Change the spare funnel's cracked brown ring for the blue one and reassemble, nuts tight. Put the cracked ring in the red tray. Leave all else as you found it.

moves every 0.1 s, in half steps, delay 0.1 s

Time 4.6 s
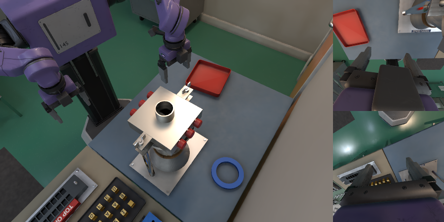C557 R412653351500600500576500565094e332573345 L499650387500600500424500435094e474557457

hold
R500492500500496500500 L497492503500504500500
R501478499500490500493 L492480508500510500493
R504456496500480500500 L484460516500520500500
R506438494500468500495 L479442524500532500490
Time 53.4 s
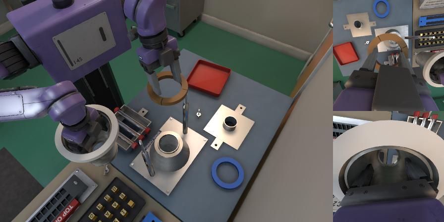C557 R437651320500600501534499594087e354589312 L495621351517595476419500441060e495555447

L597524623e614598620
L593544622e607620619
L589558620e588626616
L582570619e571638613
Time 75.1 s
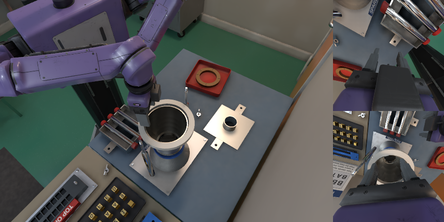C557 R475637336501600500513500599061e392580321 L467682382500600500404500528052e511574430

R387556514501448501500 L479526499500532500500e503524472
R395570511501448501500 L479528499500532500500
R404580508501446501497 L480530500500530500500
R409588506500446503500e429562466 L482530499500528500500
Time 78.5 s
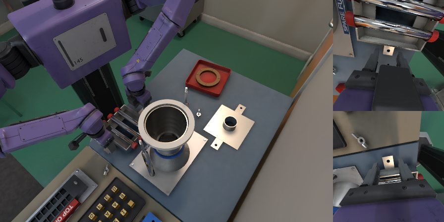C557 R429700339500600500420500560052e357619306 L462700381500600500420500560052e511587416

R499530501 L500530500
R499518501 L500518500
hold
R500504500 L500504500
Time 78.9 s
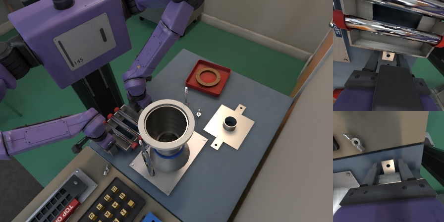C557 R429706339500600500420500560052e358622306 L462706381500600500420500560052e510590413

hold
R500500500500500500460 L500500500500500500460
R500500500500500500460 L500500500500500500460
R500500500500500500460 L500500500500500500460
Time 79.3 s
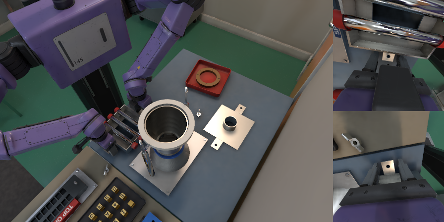C557 R429706339500600500420500560051e358622306 L462706381500600500420500560047e510591413

R500500500500500500490 L500500500500500500490
R500500500500500500490 L500500500500500500490
R500500500500500500490 L500500500500500500490
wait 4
R500480500 L500480500e507490510
R500458500e492486500 L500458500e510476521
R497428503e484470501 L497428503e508456537
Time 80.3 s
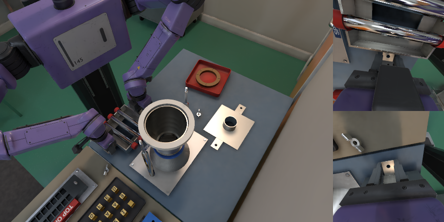C557 R429706339500600500420500560032e358622306 L462706381500600500420500561032e510591413

R494404508e477460503 L493404507e507442550
R490392513e476452504 L487392513e504436558
R489380514e475450506 L487380513e503438565
R490380513 L489380511e503440568
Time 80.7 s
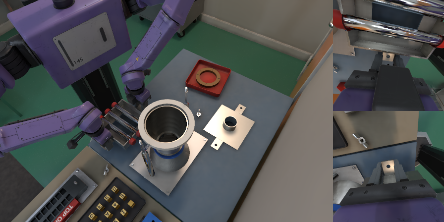C557 R429697339500600501420500560032e355617306 L461697381500600501420500560032e511584419

R490380513 L490380510
R493382510 L493382510
R494384508 L494384508
R500384506 L499384504e503466571
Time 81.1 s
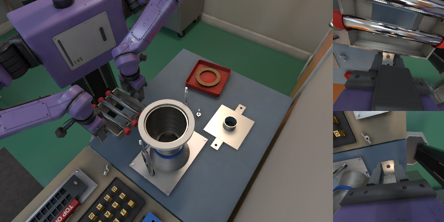C557 R427679341500600501420499561032e352609307 L460679383501600501420500561032e511574429

R504384501 L504384501
R511384497 L511384497
R518384493e506452511 L518384493
R525386489 L524386487
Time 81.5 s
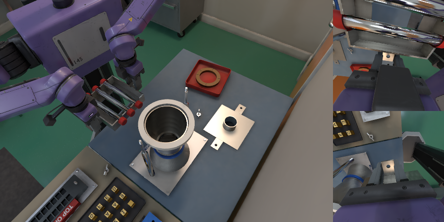C557 R428660341499600501420499561032e350600309 L460660383501600501420500561032e511569439

R531390483 L531390483
R541396476 L541394476
R550400470 L550400470e504498533
R558408465 L558408465
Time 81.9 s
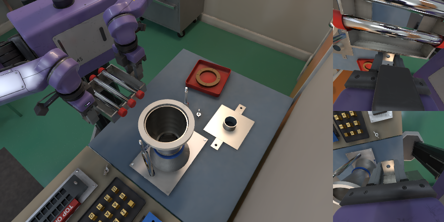C557 R432644339499600501420499561032e353593311 L464644381501600501420500561032e510566447

R565416460 L565416460
R574428455e561474507 L572428453
R578438451 L578438451
R582450446 L582450446
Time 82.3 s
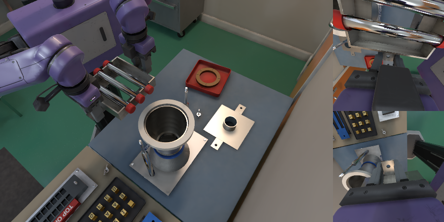C557 R442631333499600501420499561032e361586312 L474631375501600501420500561032e510566449

R586460445 L586460445
R591472444 L589472445e514518475
R592484445 L591482446
R592496445e588514509 L592496445
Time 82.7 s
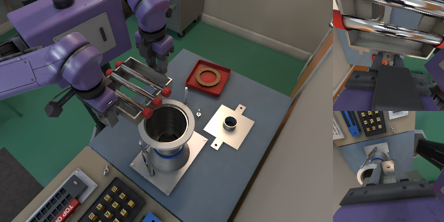C557 R455625324499600501420499561032e373584314 L487625366500600501421500561032e511567446

R591506446 L589506448
R578516453 L578516453
R562522463 L561522465
R538522479 L538522479
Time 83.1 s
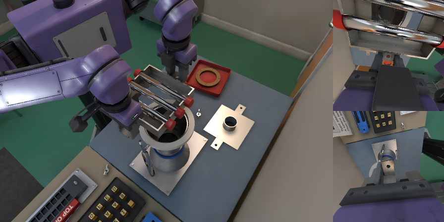C557 R469626315499600501420499560032e387586316 L502626357500600501421499561032e514571441

R518518490 L517516492
R504508499 L503508500
hold
hold
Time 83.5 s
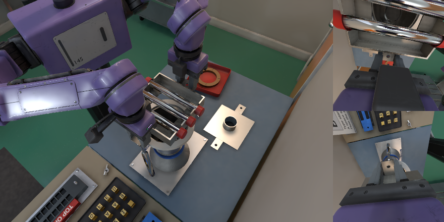C557 R475630312499600501420499560032e392589316 L507630354500600501421500561032e515574438

R497494503
hold
L497492503
hold
R496500504 L496498504
R496506504 L494506506499498501500
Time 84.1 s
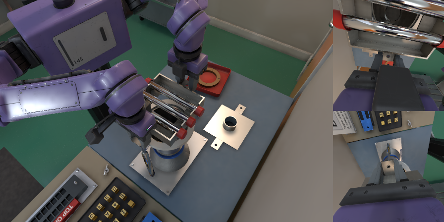C557 R475630312500600501420499560032e392589316 L507630354500600501420500561032e515574438

R496514504 L494514506
R496518504 L496516504
R497518503499500499500 L496518504
R497518503e497518492 L496518504e511516500
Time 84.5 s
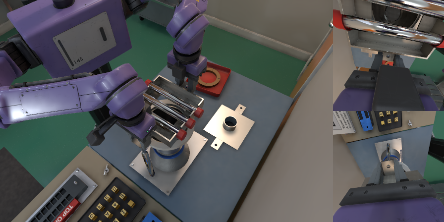C557 R475633312500600501420499560032e391590315 L507633355500600500420500560032e515575438

R497518503e499518493 L496518504e511516500
R496516504 L497516503e510514499
R497510503 Le504508499
hold
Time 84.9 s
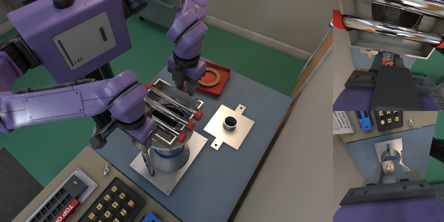C557 R475637312500600500420500560032e391593314 L506637355500600500420500560032e517577438

hold
L496492504
hold
hold
hold
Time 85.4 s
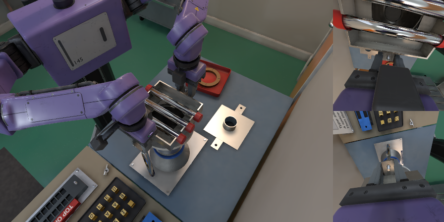C557 R474638312500600500420500560032e391593314 L506638355500600500420500560032e517578438

hold
R496492504 L496490504
R494490506 L494490506
hold
L494490506500498503500
hold
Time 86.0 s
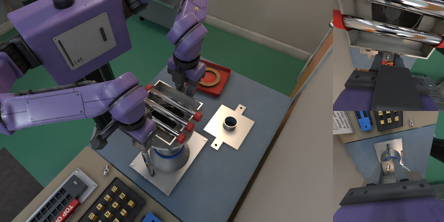C557 R474638313500600500420500560032e391593314 L506638355500600500420500560032e517577438

R496492504
hold
hold
R496508504 L496508504
R496524504 L496524504
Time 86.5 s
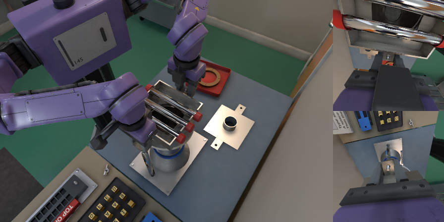C557 R474638313500600501420499560032e391593314 L506638355500600500420500560032e517577438

R496538504 L496538504
R496538504 L496538504
R496528504 L496528504
R496518504 L496516504
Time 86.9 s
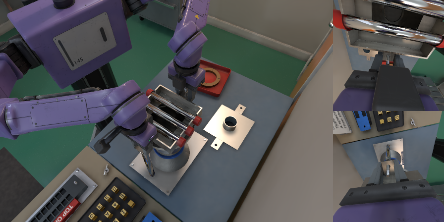C557 R474644313500600500420500560032e390596313 L506645355500600500420500560032e518579438

hold
L496498504499498501500
hold
hold
hold
R497492503 L497490503
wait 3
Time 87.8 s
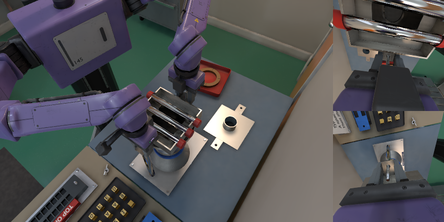C557 R474646313500600500420500560032e390597312 L506647355500600500420499560032e519580438

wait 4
R497492503499500499518 L497492503499498501518
R496498504 L496498504500500500500
R496502504500500500500
L497510503
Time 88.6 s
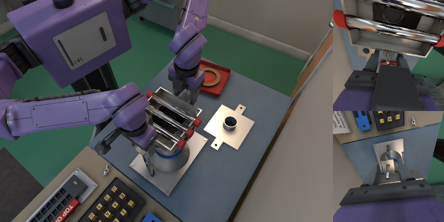C557 R474645313501600500420501560050e390596313 L506645355499600500420500560050e519580438

L500506500500500500500
R500492500 L500492500
R499474501 L500474503
R496456499500494500497 L511462511500496500500
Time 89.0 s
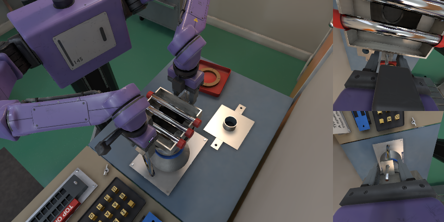C557 R474646313500600500420500560050e390597312 L506646355500600500420499560050e519580438

R494446492499488501495 L530460524500490500505
R490444479500480500500 L561474535500480500500
R484446467500474500500 L590496545500470500503e520510551
R477452460500472500500 L609524544500462500500e527526547
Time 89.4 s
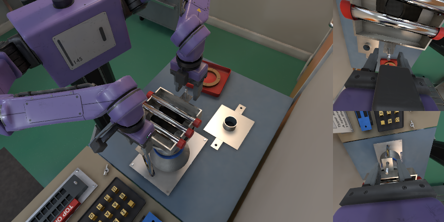C557 R473640312500600500418500557045e390593314 L508641357500600500418500558055e519578441

R470460456500470500495 L617552536501458499504
R468468453500470500500e477506491 L613576523501456499500
R463474452500470500497e475510489 L606594513501454499503
R462480450500468500500 L598606504500452500500
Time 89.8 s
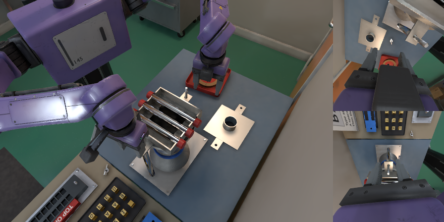C557 R470633307500600500410500544040e387592313 L524645364499600500409500541062e523582447

R460484449499468501500 L592612499500452500503
R460486452499472501500 L585618494499452499500
R463490455500474500500 L576624492500454497503e516558462
R468490462500480500500 L566628490500456497500
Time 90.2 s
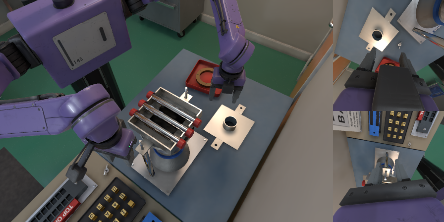C557 R463630298500600500404500527037e383594311 L541663364499600500401499513068e526589444

R475492469500484500497 L557628489499458499500
R480494477500488500500 L541616490499464499500
R486496486 L527596493499472499500
R490496490500496500500 L514570497499482499500
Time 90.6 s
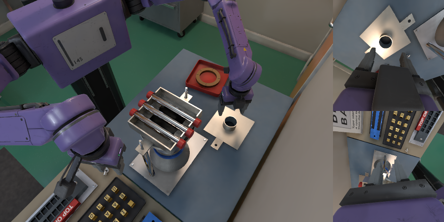C557 R459628292500600500401500517034e380595310 L551683363499600500400499490071e527599438

R493496493499496501500 L506546497
L501528499
R497498497
R499500499500500500500
